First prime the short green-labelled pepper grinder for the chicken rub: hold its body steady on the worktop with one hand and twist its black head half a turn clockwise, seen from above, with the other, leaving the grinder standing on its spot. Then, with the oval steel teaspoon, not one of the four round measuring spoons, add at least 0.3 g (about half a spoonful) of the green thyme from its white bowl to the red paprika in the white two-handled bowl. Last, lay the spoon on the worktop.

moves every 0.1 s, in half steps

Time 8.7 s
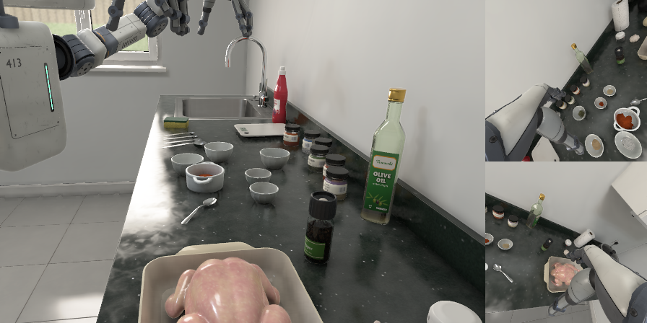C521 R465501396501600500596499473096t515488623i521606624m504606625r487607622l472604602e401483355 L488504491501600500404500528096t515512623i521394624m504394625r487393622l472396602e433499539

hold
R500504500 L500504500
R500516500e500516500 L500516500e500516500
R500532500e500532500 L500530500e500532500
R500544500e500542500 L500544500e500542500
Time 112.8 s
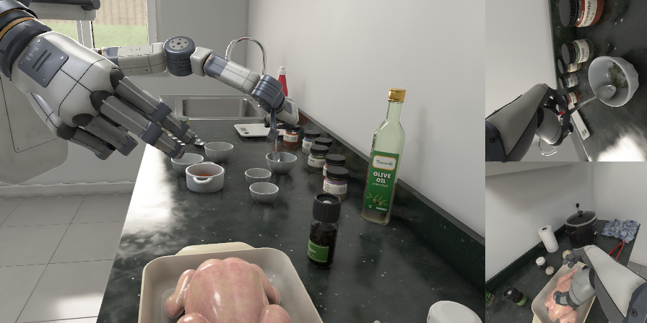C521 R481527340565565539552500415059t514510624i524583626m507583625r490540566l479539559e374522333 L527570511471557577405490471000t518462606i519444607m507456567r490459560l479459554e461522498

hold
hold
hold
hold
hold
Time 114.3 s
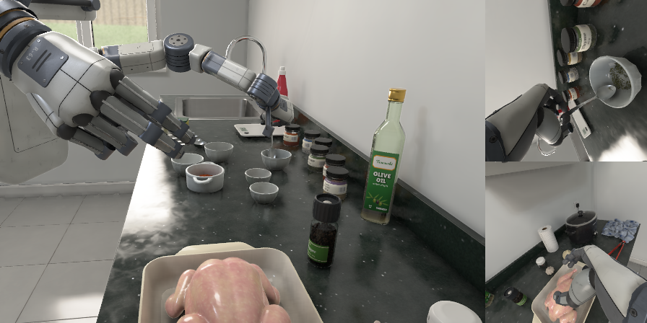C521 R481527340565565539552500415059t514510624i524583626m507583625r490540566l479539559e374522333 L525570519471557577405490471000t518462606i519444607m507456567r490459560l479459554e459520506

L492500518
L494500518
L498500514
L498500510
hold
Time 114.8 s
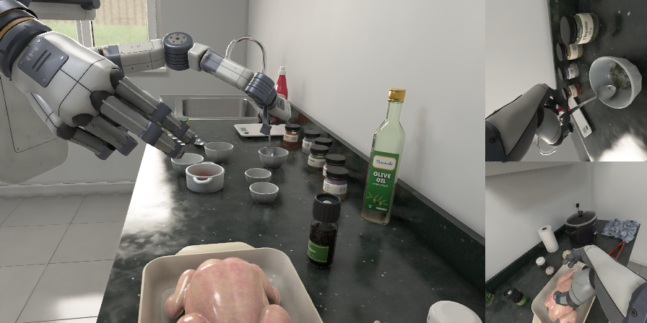C521 R481527340565565539552500415059t514510624i524583626m507583625r490540566l479539559e374522333 L524570523471557577405490471000t518462606i519444607m507456567r490459560l479459554e458519510

hold
hold
hold
hold
hold
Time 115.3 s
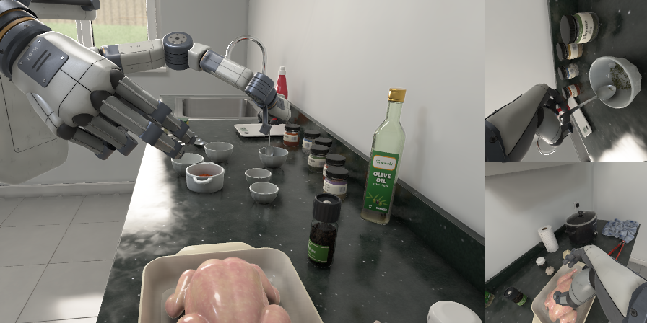C521 R481527340565565539552500415059t514510624i524583626m507583625r490540566l479539559e374522333 L524570523471557577405490471000t518462606i519444607m507456567r490459560l479459554e458519510

hold
hold
hold
hold
hold
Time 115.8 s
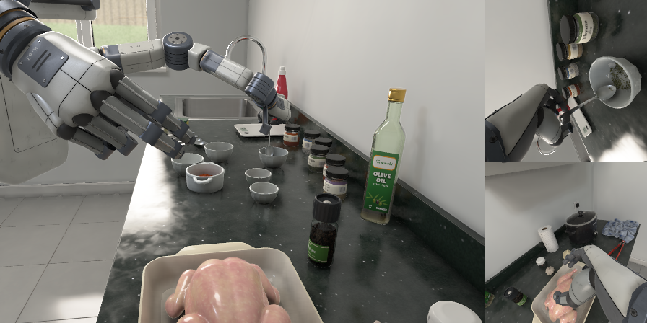C521 R481527340565565539552500415059t514510624i524583626m507583625r490540566l479539559e374522333 L524570523471557577405490471000t518462606i519444607m507456567r490459560l479459554e458519510

hold
hold
hold
hold
hold
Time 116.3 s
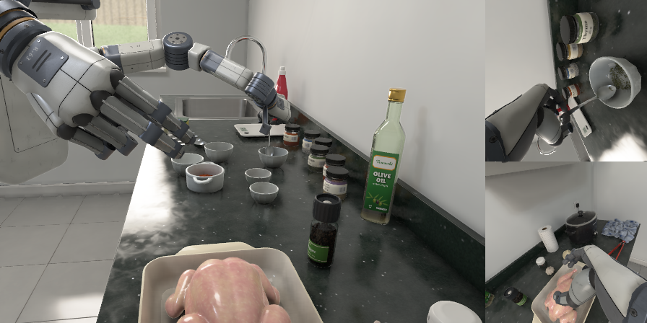C521 R481527340565565539552500415059t514510624i524583626m507583625r490540566l479539559e374522333 L524570523471557577405490471000t518462606i519444607m507456567r490459560l479459554e458519510

hold
hold
hold
hold
hold
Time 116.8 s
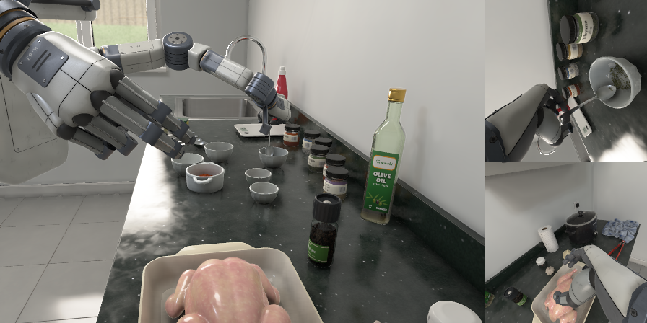C521 R481527340565565539552500415059t514510624i524583626m507583625r490540566l479539559e374522333 L524570523471557577405490471000t518462606i519444607m507456567r490459560l479459554e458519510

hold
hold
hold
hold
hold
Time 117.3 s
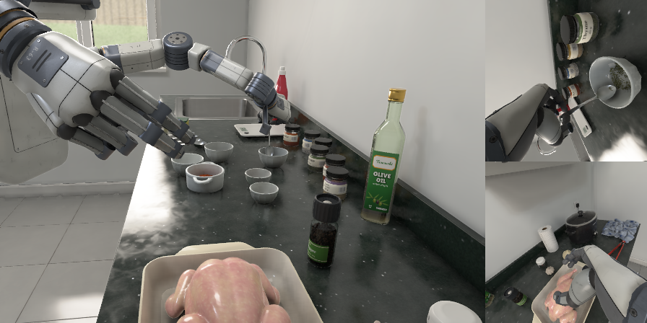C521 R481527340565565539552500415059t514510624i524583626m507583625r490540566l479539559e374522333 L524570523471557577405490471000t518462606i519444607m507456567r490459560l479459554e458519510

hold
hold
hold
hold
hold
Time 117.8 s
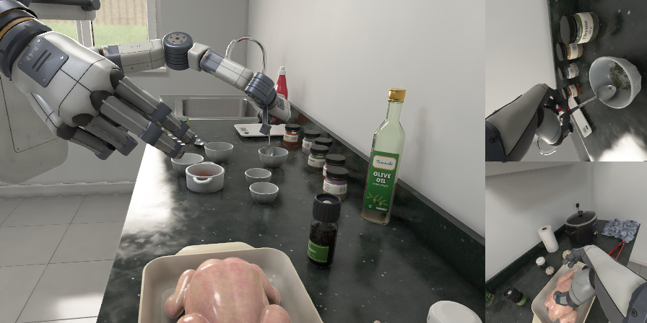C521 R481527340565565539552500415059t514510624i524583626m507583625r490540566l479539559e374522333 L524570523471557577405490471000t518462606i519444607m507456567r490459560l479459554e458519510

hold
hold
hold
hold
hold
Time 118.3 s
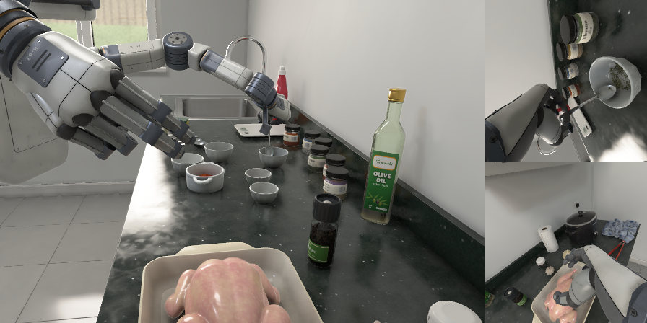C521 R481527340565565539552500415059t514510624i524583626m507583625r490540566l479539559e374522333 L524570523471557577405490471000t518462606i519444607m507456567r490459560l479459554e458519510

hold
hold
hold
hold
hold
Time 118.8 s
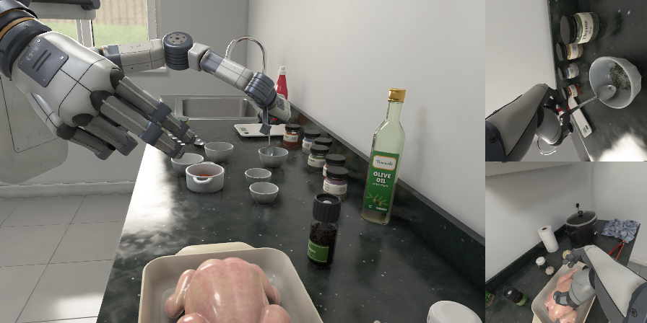C521 R481527340565565539552500415059t514510624i524583626m507583625r490540566l479539559e374522333 L524570523471557577405490471000t518462606i519444607m507456567r490459560l479459554e458519510

hold
Lt501497498
hold
hold
hold
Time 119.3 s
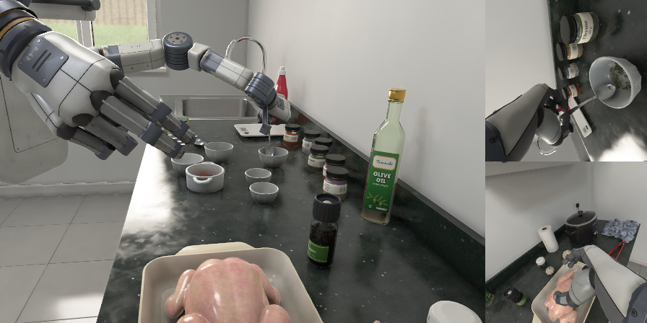C521 R481527340565565539552500415059t514510624i524583626m507583625r490540566l479539559e374522333 L524570523471557577405490471000t518463606i519444607m507456567r490459560l479459554e458519510

hold
hold
hold
hold
hold
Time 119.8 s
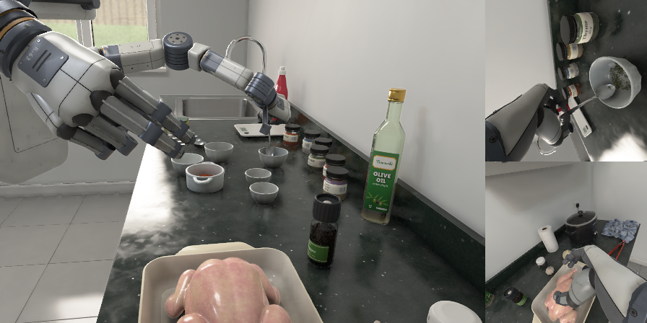C521 R481527340565565539552500415059t514510624i524583626m507583625r490540566l479539559e374522333 L524570523471557577405490471000t518463606i519444607m507456567r490459560l479459554e458519510

hold
hold
hold
hold
hold
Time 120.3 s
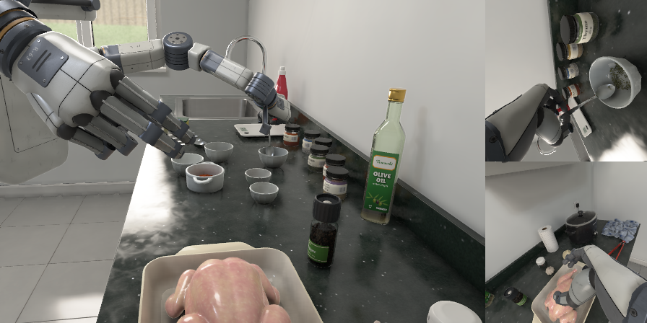C521 R481527340565565539552500415059t514510624i524583626m507583625r490540566l479539559e374522333 L524570523471557577405490471000t518463606i519444607m507456567r490459560l479459554e458519510

hold
hold
hold
hold
hold
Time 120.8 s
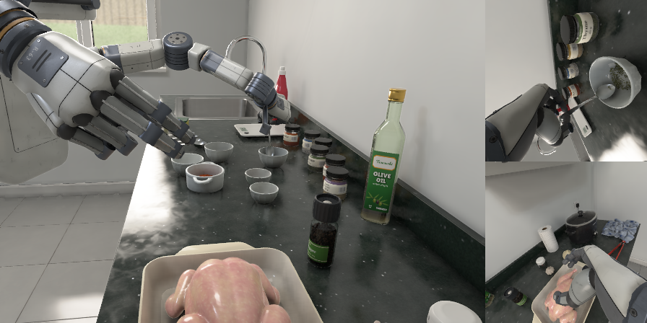C521 R481527340565565539552500415059t514510624i524583626m507583625r490540566l479539559e374522333 L524570523471557577405490471000t518463606i519444607m507456567r490459560l479459554e458519510

hold
hold
hold
hold
hold
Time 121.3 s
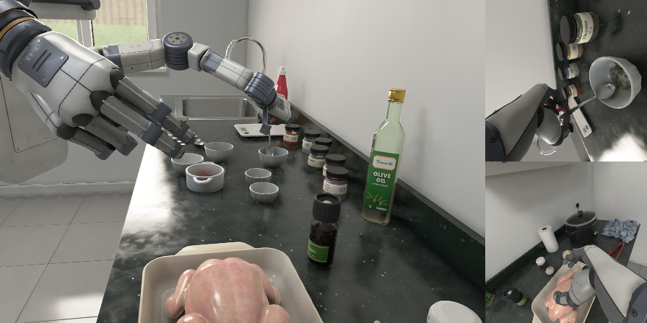C521 R481527340565565539552500415059t514510624i524583626m507583625r490540566l479539559e374522333 L524570523471557577405490471000t518463606i519444607m507456567r490459560l479459554e458519510

hold
hold
hold
hold
hold
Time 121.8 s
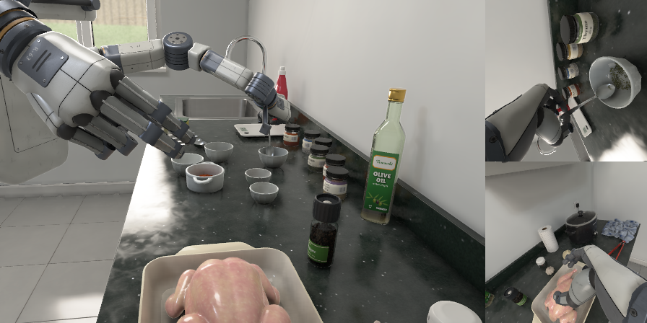C521 R481527340565565539552500415059t514510624i524583626m507583625r490540566l479539559e374522333 L524570523471557577405490471000t518463606i519444607m507456567r490459560l479459554e458519510

hold
hold
hold
hold
hold
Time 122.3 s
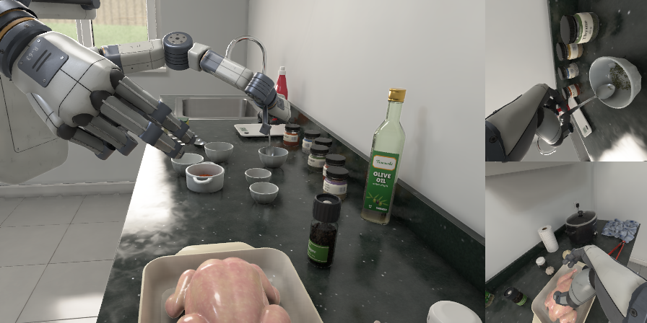C521 R481527340565565539552500415059t514510624i524583626m507583625r490540566l479539559e374522333 L524570523471557577405490471000t518463606i519444607m507456567r490459560l479459554e458519510

hold
hold
hold
hold
hold
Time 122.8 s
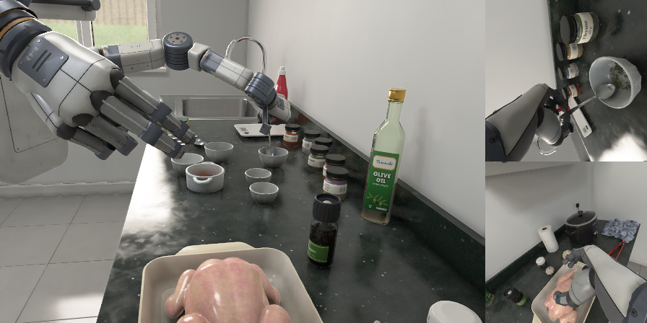C521 R481527340565565539552500415059t514510624i524583626m507583625r490540566l479539559e374522333 L524570523471557577405490471000t518463606i519444607m507456567r490459560l479459554e458519510

hold
hold
hold
hold
hold
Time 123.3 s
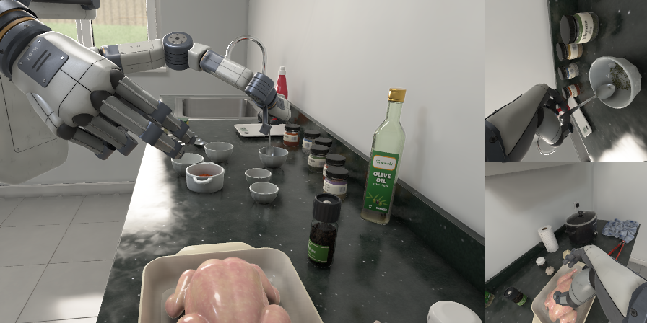C521 R481527340565565539552500415059t514510624i524583626m507583625r490540566l479539559e374522333 L524570523471557577405490471000t518463606i519444607m507456567r490459560l479459554e458519510

hold
hold
hold
hold
hold
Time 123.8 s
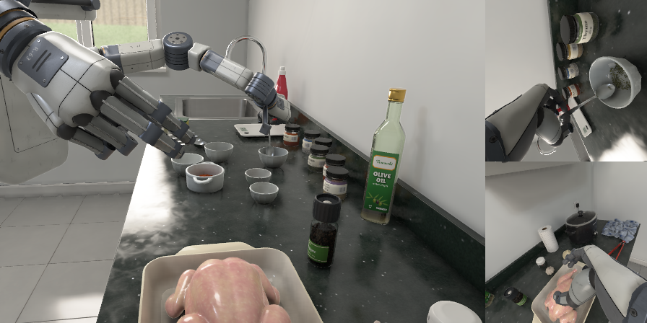C521 R481527340565565539552500415059t514510624i524583626m507583625r490540566l479539559e374522333 L524570523471557577405490471000t518463606i519444607m507456567r490459560l479459554e458519510

hold
hold
hold
hold
hold
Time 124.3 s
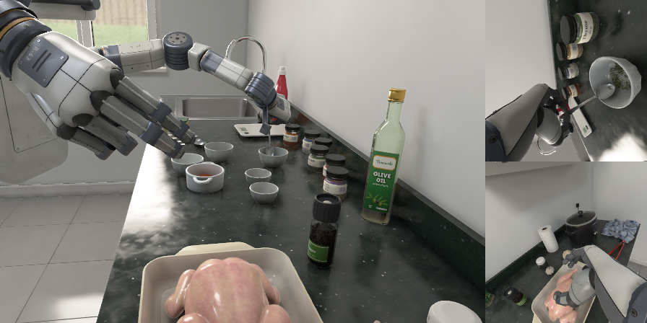C521 R481527340565565539552500415059t514510624i524583626m507583625r490540566l479539559e374522333 L524570523471557577405490471000t518463606i519444606m507456567r490459560l479459554e458519510

hold
hold
hold
hold
hold
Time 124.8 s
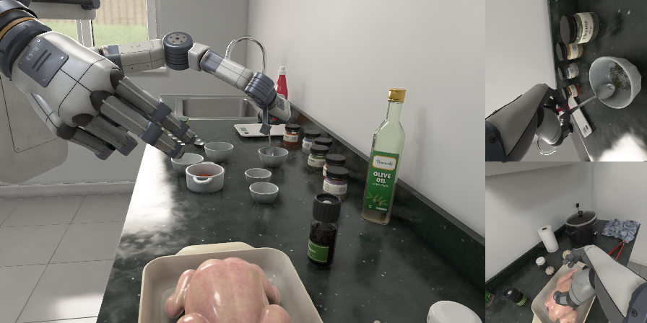C521 R481527340565565539552500415059t514510624i524583626m507583625r490540566l479539559e374522333 L524570523471557577405490471000t518463606i519444606m507456567r490459560l479459554e458519510

hold
hold
hold
hold
hold
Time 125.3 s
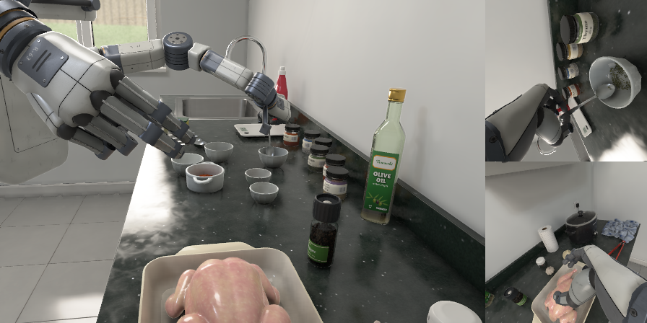C521 R481527340565565539552500415059t514510624i524583626m507583625r490540566l479539559e374522333 L524570523471557577405490471000t518463606i519444606m507456567r490459560l479459554e458519510

hold
hold
hold
hold
hold
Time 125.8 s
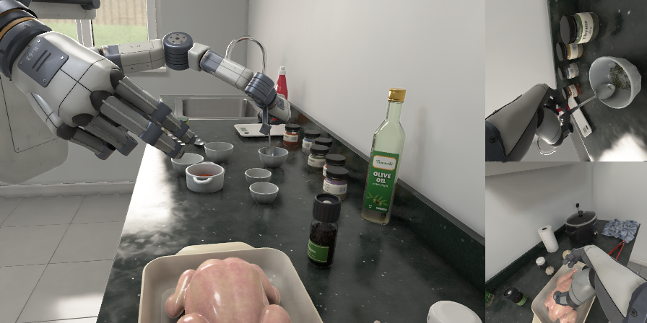C521 R481527340565565539552500415059t514510624i524583626m507583625r490540566l479539559e374522333 L524570523471557577405490471000t518463606i519444606m507456567r490459560l479459554e458519510

hold
hold
hold
hold
hold
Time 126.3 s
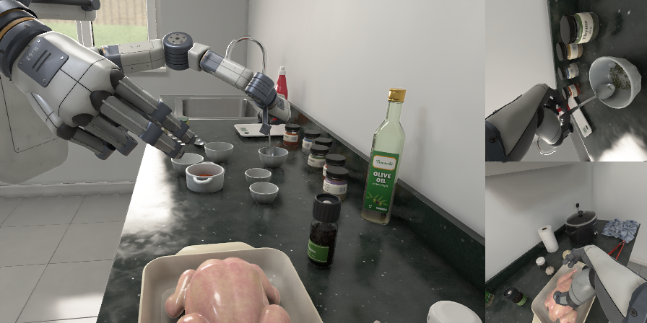C521 R481527340565565539552500415059t514510624i524583626m507583625r490540566l479539559e374522333 L524570523471557577405490471000t518463606i519444606m507456567r490459560l479459554e458519510

hold
L498504498500496500500
L498508498498494500500
L498512502490496498500
L498514508482498496500
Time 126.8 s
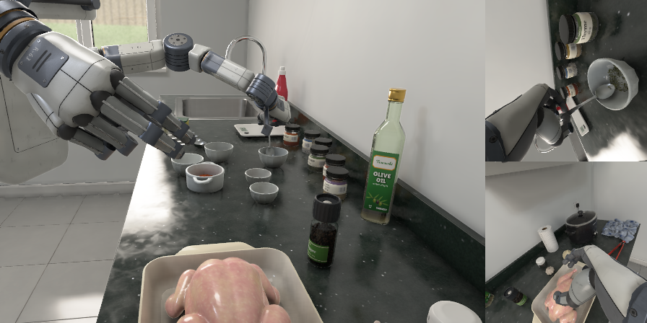C521 R482527340565565539552500415059t514510624i524583626m507583625r490540566l479539559e374522333 L523572523469559574406489469000t518463606i519444606m507456567r490459560l479459554e458520510

L496516512474498494500
L496518510472500492500
L498518508472500492500
L498518506472500492500
L500514502478500494500
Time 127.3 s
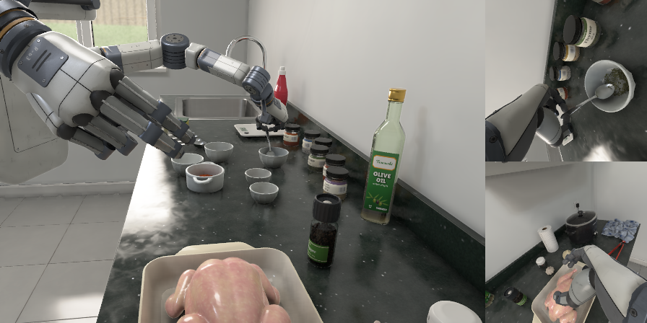C521 R481527340565565539552500415059t514510624i524583626m507583625r490540566l479539559e374522333 L523577525473578557405488471000t518463606i519444606m507456567r490459560l479459554e453520520

L500510500486500496500
L500506498494500498500
hold
L500500502
hold
